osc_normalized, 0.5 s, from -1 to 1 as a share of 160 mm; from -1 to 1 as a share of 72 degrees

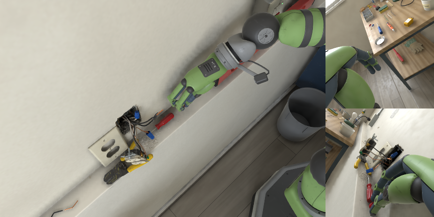R 295 -615 44, 35 -18 -92, 90 -20 38, 5, tips 15 31 147, 23 51 144, 6 50 143. L 518 -53 126, 0 0 -100, -100 0 0, 118, tips 15 27 141, 23 -110 144, 6 -110 144. Camera 528 -375 688, -25 -37 -89, -75 66 -6

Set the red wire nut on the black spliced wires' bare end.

[0.066, 0.032, 0.228, 0.002, -0.276, -0.060, 1.00, -0.005, 0.010, 0.000, 0.000, 0.000, 0.000, 0.000, -0.009, 0.003, 0.000, 0.000, 0.000, 0.000, 0.000, 0.000, -1.00, 0.000, 0.000, 0.000, 0.000, 0.000, 0.000, 0.000, 0.000, 0.000]
